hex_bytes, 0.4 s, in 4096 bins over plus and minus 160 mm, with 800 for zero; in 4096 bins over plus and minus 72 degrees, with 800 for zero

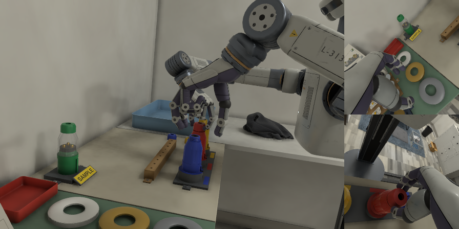R 117 236 958, 0 100 0, 80 0 -60, 39, tips 15 19 125, 24 73 126, 6 73 126, -10 40 66, -21 39 60. L 68 138 549, 0 100 0, 89 0 -45, 59, tips 15 -10 124, 24 -84 126, 6 -84 126, -10 -40 66, -21 -39 60. Camera 1171, 2 21 98, 100 -9 0

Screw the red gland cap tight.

7FD8038047F9800729CC683BA2570F7DA6ED7A87EC6FC78E8018007E17FD8017E6800800800800800800621800800800800800800800800800800800800800800800
